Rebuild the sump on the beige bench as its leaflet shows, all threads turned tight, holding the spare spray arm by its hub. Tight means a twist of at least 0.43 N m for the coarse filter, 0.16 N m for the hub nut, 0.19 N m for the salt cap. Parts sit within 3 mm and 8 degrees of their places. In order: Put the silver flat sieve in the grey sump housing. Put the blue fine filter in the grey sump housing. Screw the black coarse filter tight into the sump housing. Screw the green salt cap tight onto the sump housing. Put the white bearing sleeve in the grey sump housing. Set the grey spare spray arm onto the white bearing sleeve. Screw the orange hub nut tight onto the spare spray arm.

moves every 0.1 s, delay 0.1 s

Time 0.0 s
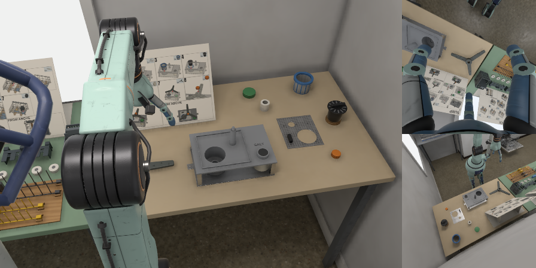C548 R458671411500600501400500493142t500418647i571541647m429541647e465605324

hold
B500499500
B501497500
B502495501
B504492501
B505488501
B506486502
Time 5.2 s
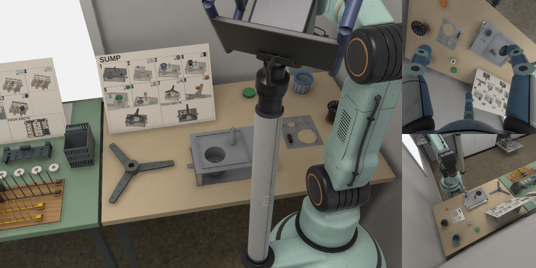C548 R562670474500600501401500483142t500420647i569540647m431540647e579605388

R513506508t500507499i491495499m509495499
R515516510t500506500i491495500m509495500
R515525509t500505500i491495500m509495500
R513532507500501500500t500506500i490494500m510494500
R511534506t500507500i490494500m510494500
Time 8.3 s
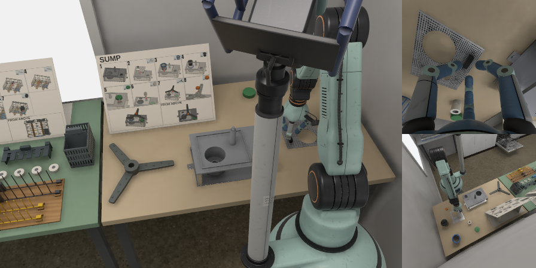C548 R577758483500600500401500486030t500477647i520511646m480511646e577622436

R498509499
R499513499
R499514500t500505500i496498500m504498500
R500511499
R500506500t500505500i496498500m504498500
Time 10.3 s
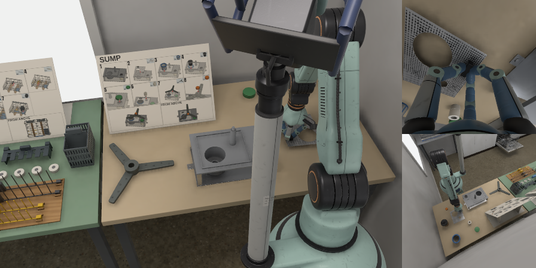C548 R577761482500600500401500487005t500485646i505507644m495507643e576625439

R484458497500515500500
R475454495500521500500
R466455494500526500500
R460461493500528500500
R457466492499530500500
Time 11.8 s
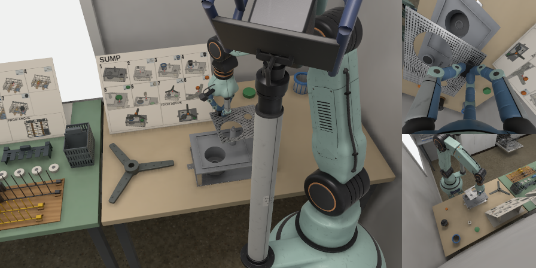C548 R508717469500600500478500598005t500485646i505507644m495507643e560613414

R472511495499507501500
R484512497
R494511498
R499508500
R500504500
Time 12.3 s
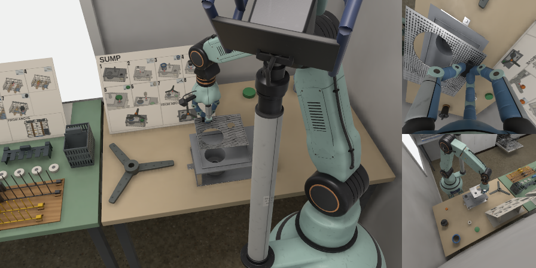C548 R499723468499600499484500599005t500485646i505507644m495507643e555616418

R500502500
hold
hold
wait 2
R501501501500500499500
R503503502499499498500
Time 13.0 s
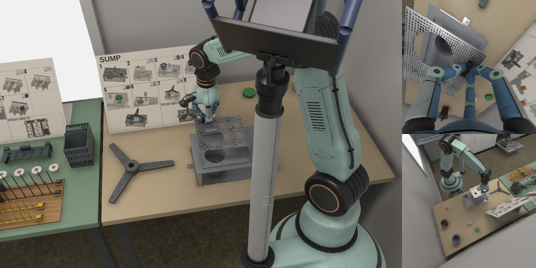C548 R500723468500600499484500599005t500485646i505507644m495507643e554616418

R504503503499499498500
R503504503499499498500
R502507502
R501511500500500499500
R500516500
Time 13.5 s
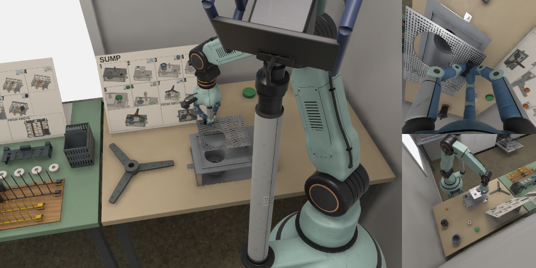C548 R501727469502600498483502599005t500485646i505507644m495507643e553618420

R500520500
R500522500
R500521500
R500517500
R500513499
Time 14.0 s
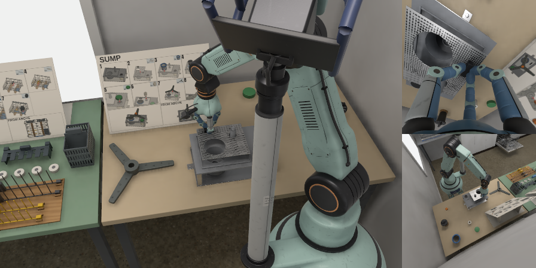C548 R501738469503600498483502599005t500485646i505507644m495507643e549621424

R500509499
R500504500
hold
R500500500
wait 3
R500501500
R500503499501499499500
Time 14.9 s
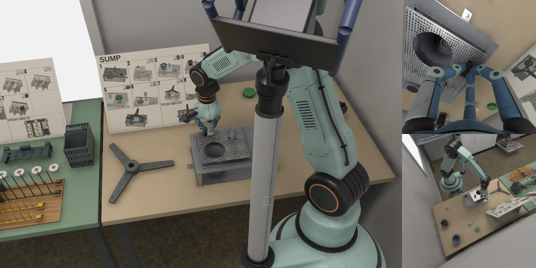C548 R501741469503600498483502599005t500485646i505507644m495507643e548622425

R500505499
R500506499
R501507500
R501508500
R500508500
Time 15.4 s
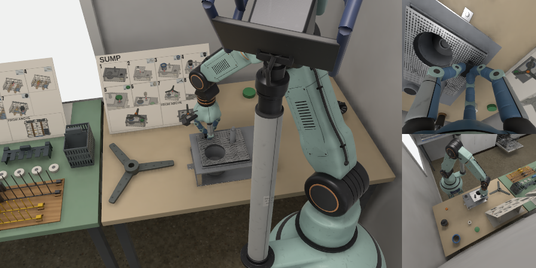C548 R501743469503600499482501598005t500485646i505507644m495507643e547623426

R500506500
R500504500
R500503500
hold
hold
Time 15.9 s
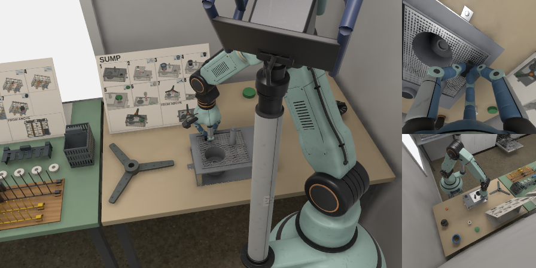C548 R501746469503600499482501598006t500485646i505507644m495507643e545624427

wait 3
R500501500t500516492i484488488m515489489
R500500500t500499500i499500500m501500500
R500499500t500498500i502501500m498501500
R500497500t500500499i500500499m500500499
R500493500t500499499i501501499m499501499
R501488501t500497500i503501500m497501500
R506483506t500482500i518508501m483508502
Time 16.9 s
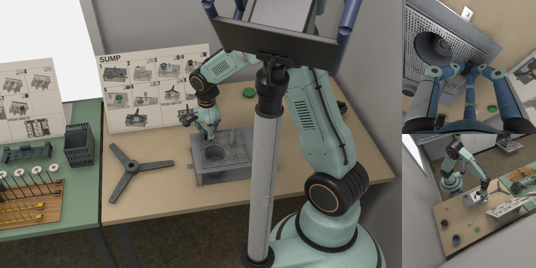C548 R501743469504600499482501598012t500481646i508509644m492509644e547623426

R512480513t500471500i529514502m471514503
R521482523500499501500t500467500i535517502m465517503
R529484534500498501500t500479500i526513501
R536487543500497500500i516508500m484508500
R539490547500497500500
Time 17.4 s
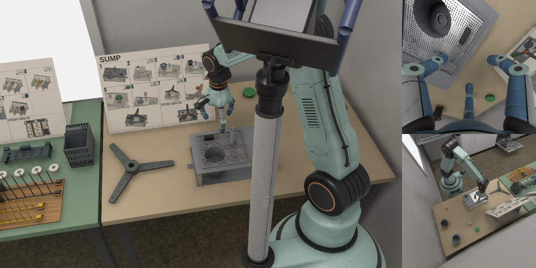C548 R515734484502600499479501598088t500447647i544526647m456526647e555621427

R540493549501497500500i503501500
R541496550501496500500
R543498549501496500500
R544499547501497500500
R546500546501496500500
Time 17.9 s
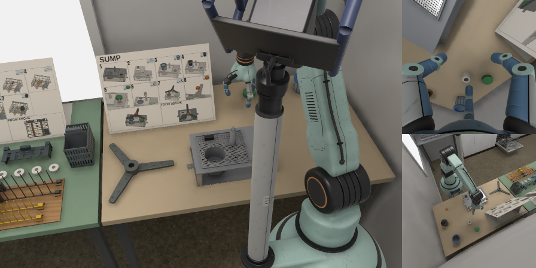C548 R539731511501600500473501596092t500446647i547527647m453527647e562627439

R547501544501496500500
R549503542501496500500
R551504540501496500500
R551505538501497500500
R554507538501497500500
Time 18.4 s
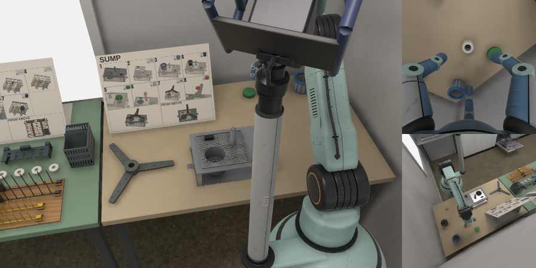C548 R567732534500600500466500594092t500446647i547527647m453527647e573639453

R553509535501496500500
R553511534501497500500
R551514533501498500500
R546517531501498499500
R536519525
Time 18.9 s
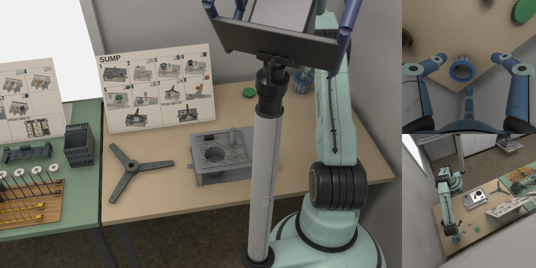C548 R593738550500600500461500592092t500446647i547527647m453527647e584654464

R524519518501499500500
R513517511
R504513505
R501507501
R500502500
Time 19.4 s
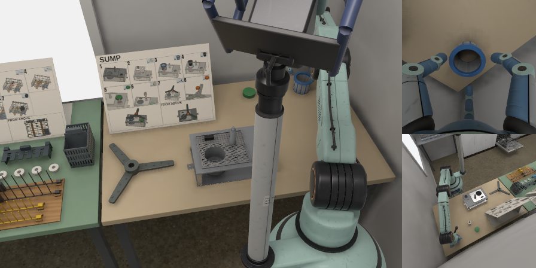C548 R602747557500600501460499591092t500446647i547527647m453527647e590673471

hold
hold
hold
R500500499
R500502498
R500504497499500500500
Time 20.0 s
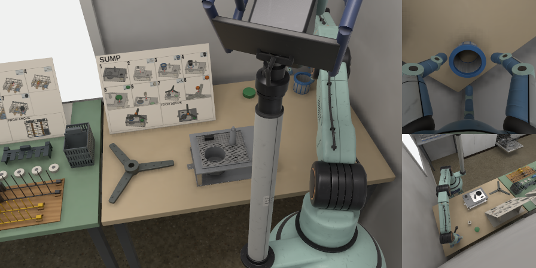C548 R602747556500600501460499591092t500446647i547527647m453527647e590672471

R500507497
R500509498
R500509500t500505500i496498500m504497500
R500507500
R500504500t500505500i496498500
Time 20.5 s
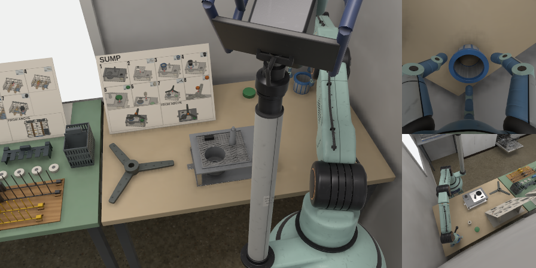C548 R602751556500600500460500591086t500450647i544526647m456526647e590673471

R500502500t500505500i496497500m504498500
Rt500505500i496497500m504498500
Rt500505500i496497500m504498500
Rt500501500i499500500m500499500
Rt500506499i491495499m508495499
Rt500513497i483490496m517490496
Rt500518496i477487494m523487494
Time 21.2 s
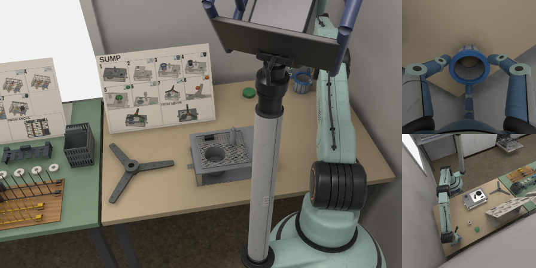C548 R602752556500600500460500591076t500455646i540523647m460523647e590673471

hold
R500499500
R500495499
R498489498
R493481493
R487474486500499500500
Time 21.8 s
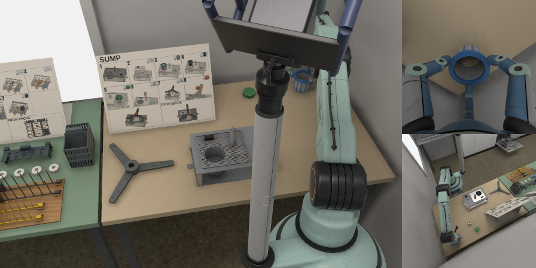C548 R601747554500600500460500591065t500459646i534520646m465522646e589668470

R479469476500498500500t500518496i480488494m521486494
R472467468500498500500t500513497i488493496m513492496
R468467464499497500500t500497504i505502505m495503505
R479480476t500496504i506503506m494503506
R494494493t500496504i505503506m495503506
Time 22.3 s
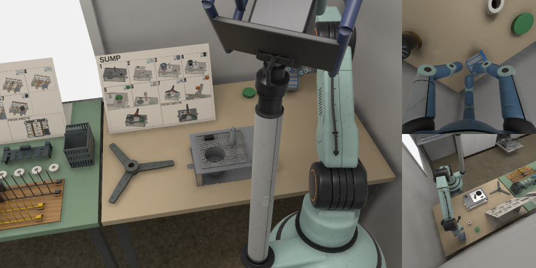C548 R588732539500600501456499590033t500473645i519511644m480512644e582643457

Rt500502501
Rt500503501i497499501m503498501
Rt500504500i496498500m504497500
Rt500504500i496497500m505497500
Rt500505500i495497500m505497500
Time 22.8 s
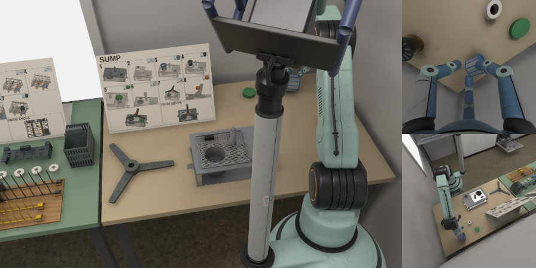C548 R588732540500600500456500590028t500476646i518511647m482510647e582643457

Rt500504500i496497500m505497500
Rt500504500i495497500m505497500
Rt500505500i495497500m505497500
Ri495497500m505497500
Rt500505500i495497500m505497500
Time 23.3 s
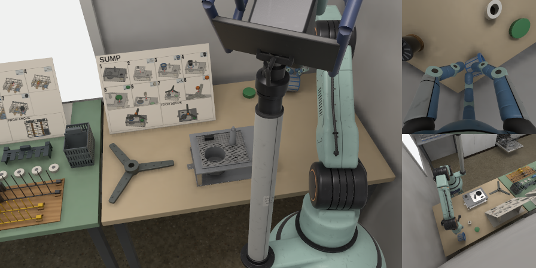C548 R588732540500600500456500590012t500483646i511506647m489506647e582643457

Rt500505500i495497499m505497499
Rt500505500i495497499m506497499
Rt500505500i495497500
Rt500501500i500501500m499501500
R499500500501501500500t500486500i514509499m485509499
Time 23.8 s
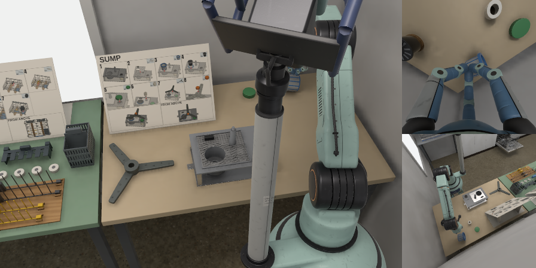C548 R588732540500600500456500590001t500490647i507503648m493503647e582643457

R499501501501504501500t500484500i516510499m484510499
R498502502502508503500t500487500
R497503503503512504500
R495503503504516505500
R495503504506520507500
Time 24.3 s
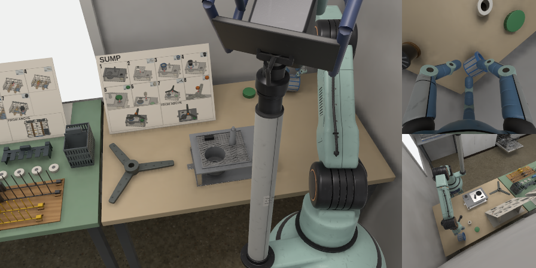C548 R586733541495600505473494596036t500474647i522513647m478513646e582642456

R495503503508523507500
R495503503509524506500
R495503503509524505500
R495503503510524504500
R495503502510524503500
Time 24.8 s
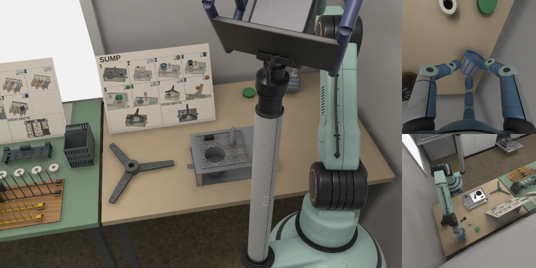C548 R583734543490597523515478596037t500474647i523513647m477513646e582637452

R495503502511524502500
R495503502511524500500
R495503502510524499500
R494503502510524498500
R494503502510523498500
